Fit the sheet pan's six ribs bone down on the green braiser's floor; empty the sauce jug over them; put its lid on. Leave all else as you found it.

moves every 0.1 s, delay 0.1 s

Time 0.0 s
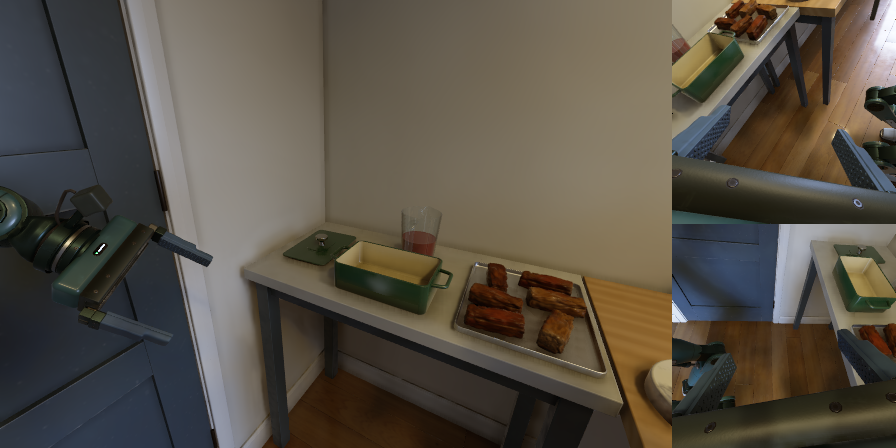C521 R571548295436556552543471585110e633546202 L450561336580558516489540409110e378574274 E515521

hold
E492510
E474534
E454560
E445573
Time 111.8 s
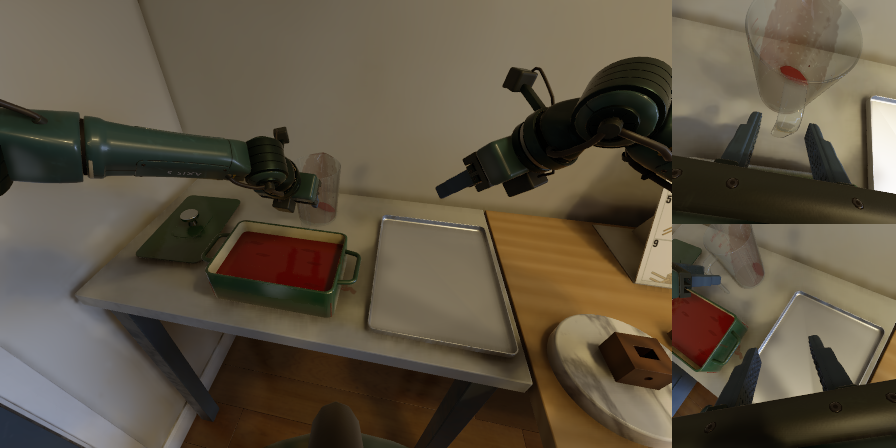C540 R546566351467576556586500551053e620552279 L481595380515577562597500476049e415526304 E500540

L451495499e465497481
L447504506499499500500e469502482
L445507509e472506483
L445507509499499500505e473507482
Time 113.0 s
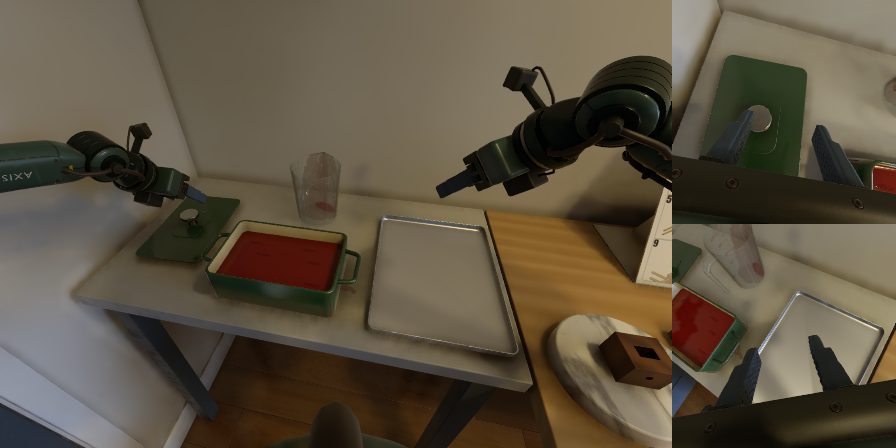C540 R546565351467576556586500551053e620552279 L414597386513577562598499480064e383533283 E500540

L490501502
hold
hold
hold
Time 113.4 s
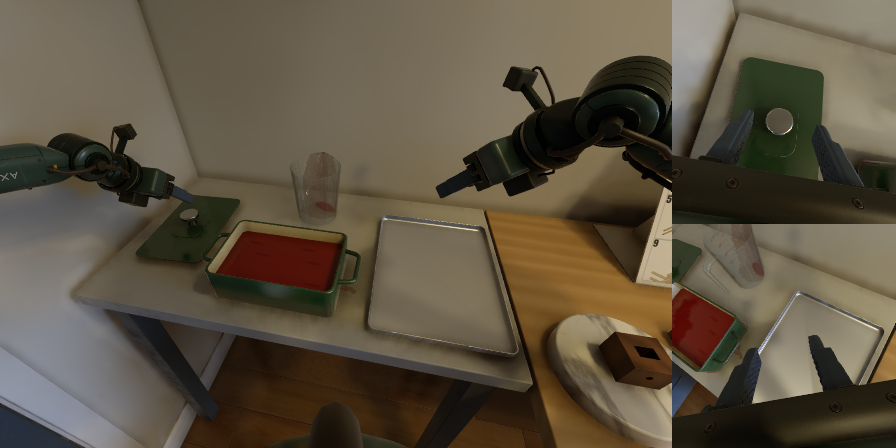C540 R546565351467576556586500551053e620552279 L409597387513577562598499480064e383534283 E500540

L501509505e506499507
L502518510e510505512
L503526513500500501500
L503530513
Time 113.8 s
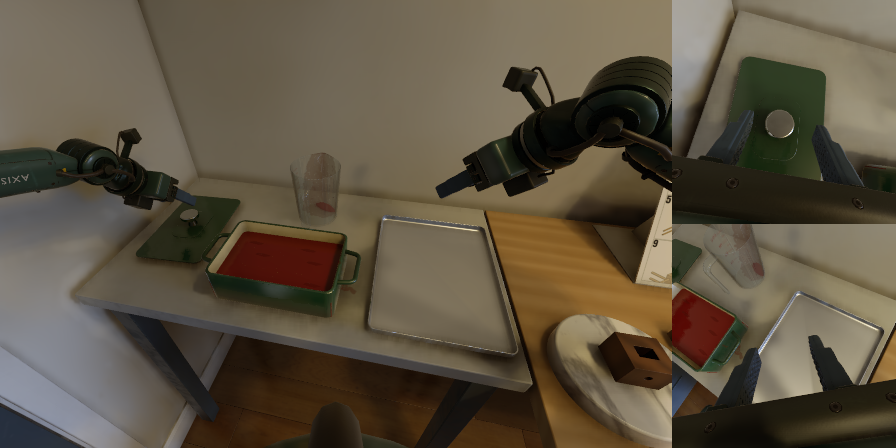C540 R546566351467576556586500551053e620552279 L410603389513577562598500480064e387536287 E500540

L502528510
L501524506
L500519503
L500514501
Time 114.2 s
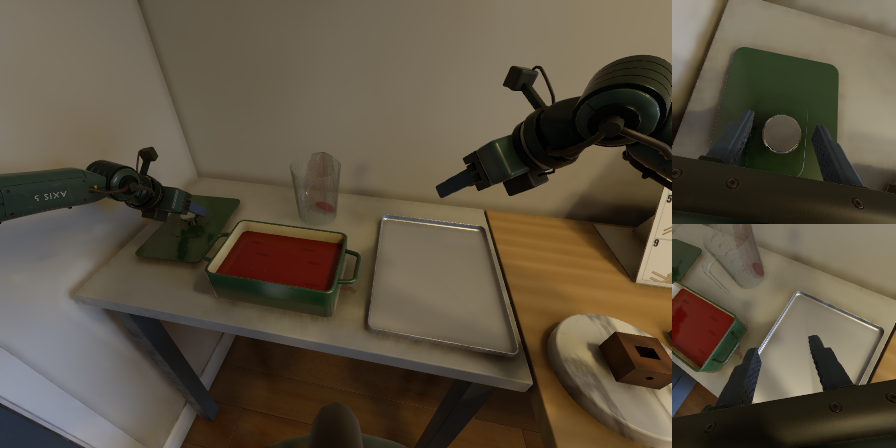C540 R546565351467576556586500551053e620552279 L411613393513578562598500480064e390541291 E500540

L500508500
hold
hold
L500499500499500500460
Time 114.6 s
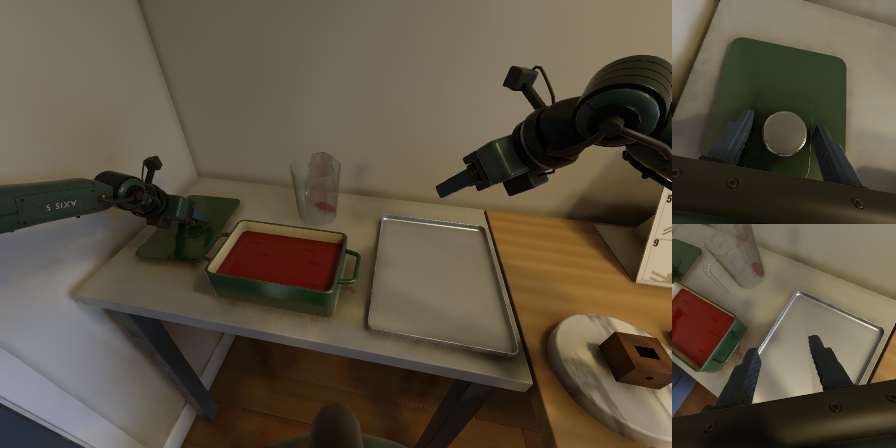C540 R546565351467576556586500551053e620552279 L411617393513577562598500480064e391544291 E500540

L500499500499499500460
L500500500500500500460
L500501500500500500460
L500501500500500500460
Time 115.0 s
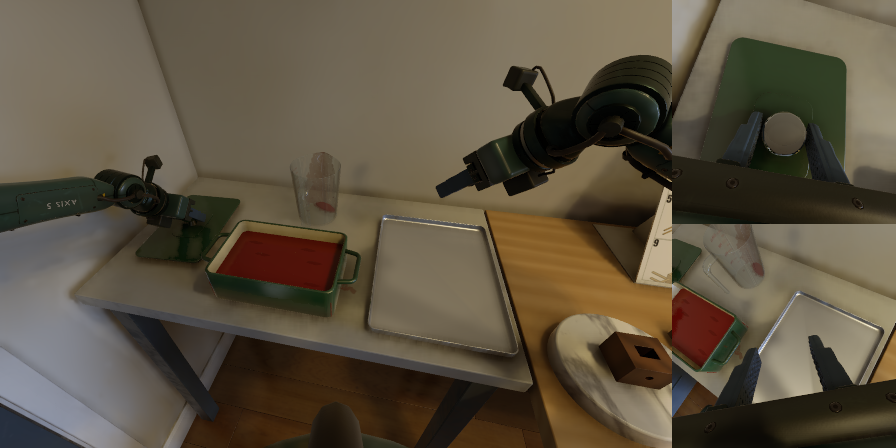C540 R546565351467576556586500551053e620552279 L411617393512578562598500480042e391544292 E500540

L500501499500500500490
L500501499500500500490
L500501499500500500490
hold
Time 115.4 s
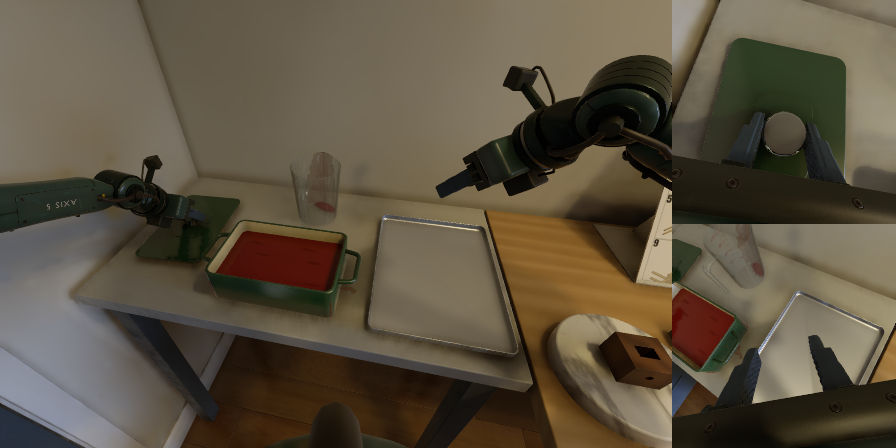C540 R546565351467576556586500551053e620552279 L411617393512578562598500480042e391544291 E500540

hold
hold
hold
L500490500
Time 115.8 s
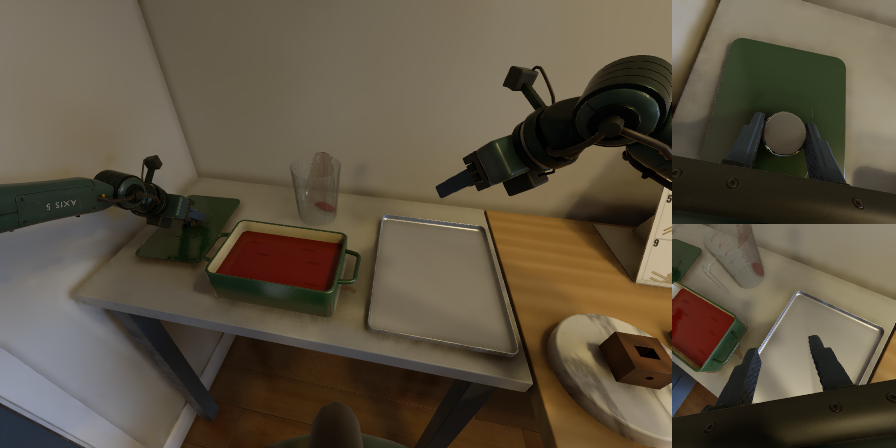C540 R546565351467576556586500551053e620552279 L411617393512578562598500480042e391544291 E500540

L500478499
L501458501501499500500
L504441502503498500500
L511438496503494500500
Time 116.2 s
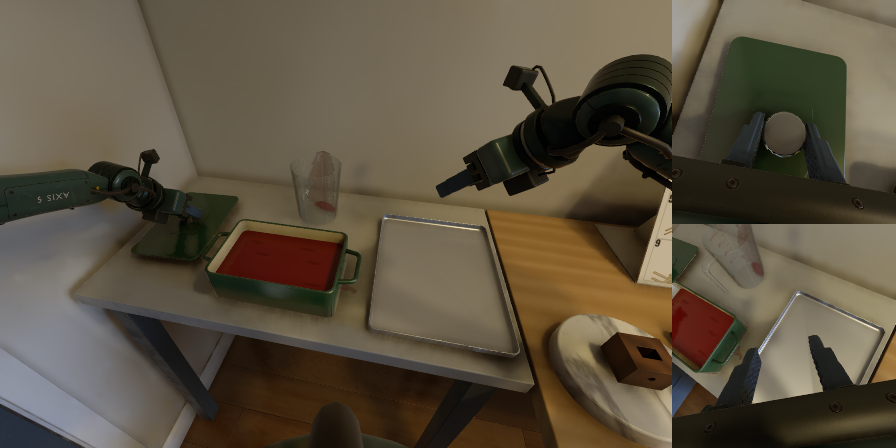C540 R546565351467577556586500551053e620552278 L411609392511579560598500481042e390537289 E500540

L517449490502488499500
L523466487501485499500
L526481485501483499500e505485502
R501500499 L527489485502482500500
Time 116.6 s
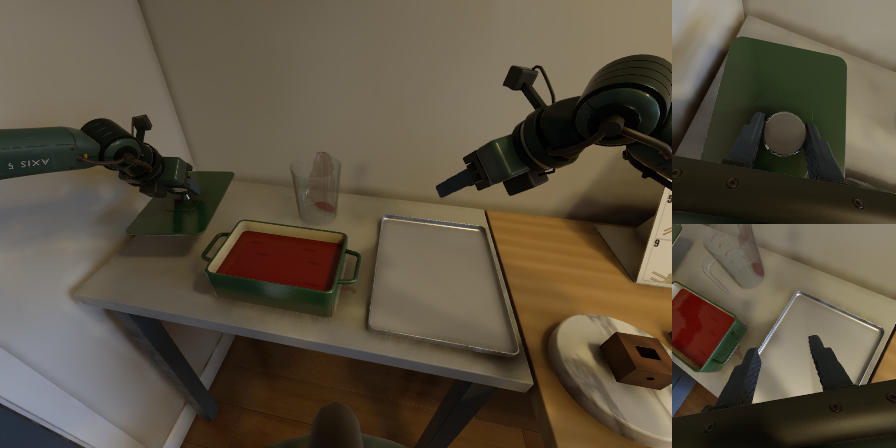C540 R546565351467576556586500551053e620552278 L418594388499579561600501500042e390527288 E500540

L526490485503483500500
L526491484502483500500
L526493483501482500500
L526494483501483500500
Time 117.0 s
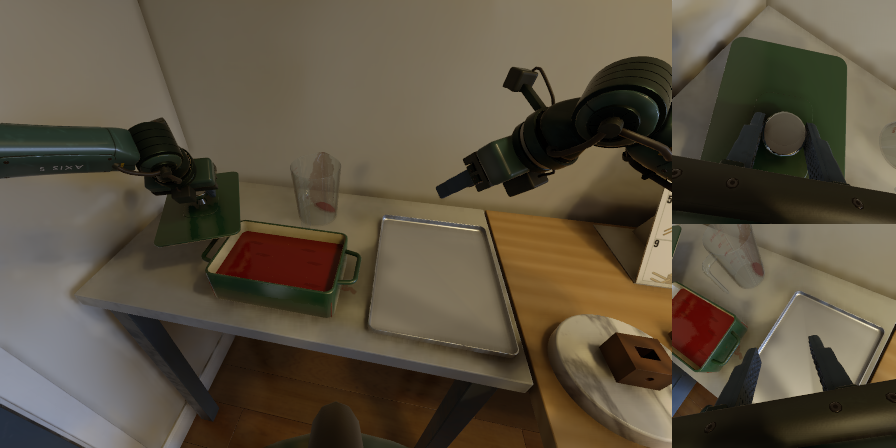C540 R546566351467576556586500551053e620552278 L427593382484578560597501525042e394524291 E500540

L526494483501483500500
L526494482501483500500
L526494481501483500500
L526495481500482500500e529496514
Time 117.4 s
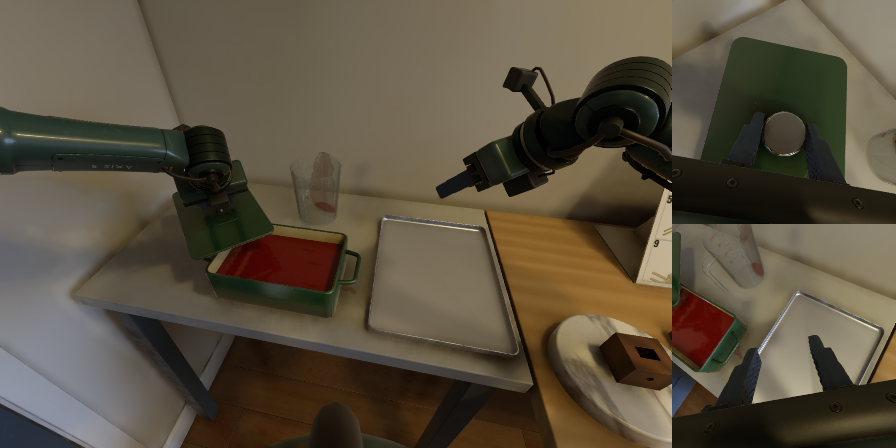C540 R546566351467576556586500551053e620552278 L438593375468578554586501550042e404523297 E500540

L526495482500482500500e530497513
L526495482501482500500e530498512
L525495481501483501500e530500511
L526495481501483501500e531501510
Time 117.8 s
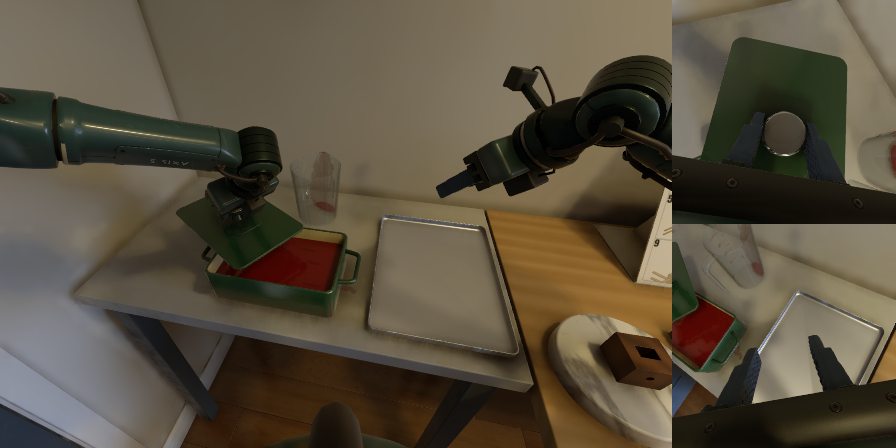C540 R546566351467576556586500551053e620552278 L451593366453578541566500575042e420523305 E500540

L526495481500483500500e530504509
L526495481500483500500e531499506
L526495481501483501500e533499505
L527495481501483501500e532502504
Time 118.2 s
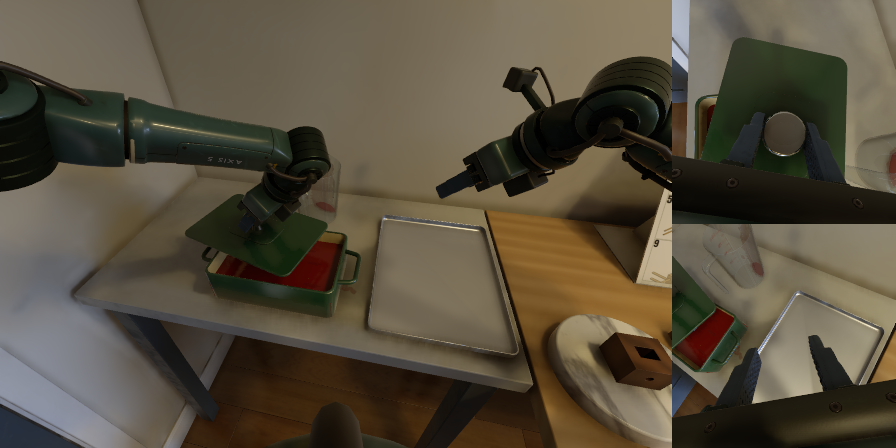C540 R546566351467576556586500551053e620552278 L460593359444578528546501589042e430524307 E500540

L525496482500484500500e528504503
L517500487500489500500e519505502
L509502493501495501500e510504501
L503501497e504501500
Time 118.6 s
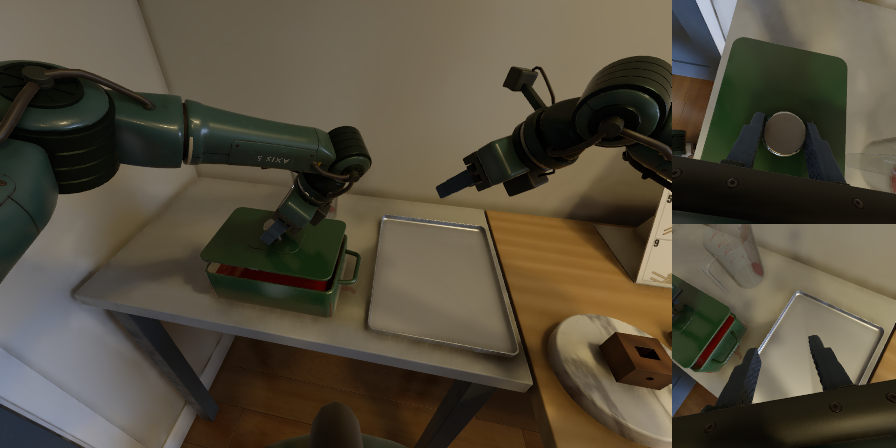C540 R546566351467576556586500551053e620552278 L470594352439578514523501597042e442527309 E500540

Le502499500
hold
hold
hold
